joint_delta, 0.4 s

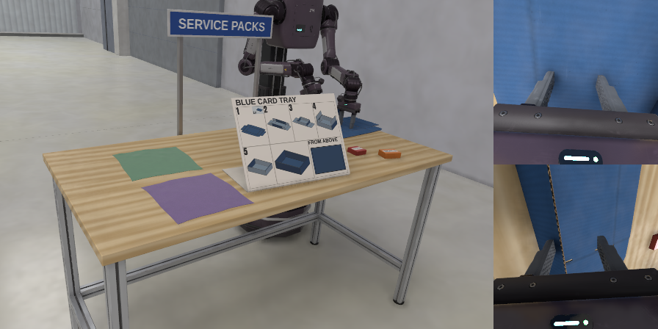R joints -20 7 -29 118 41 -65 -105, 410 -121 80, 50 2 -87, 87 3 50, 60. L joints 20 -8 -22 66 -19 -88 -45, 506 11 15, 0 0 -100, -100 -4 0, 60. Torso joints 845. Base. Camera 1780 -1539 533, -75 55 -37, 57 82 7

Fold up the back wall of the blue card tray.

R456525479537526520497499 L500504494485503518501500 B500500500
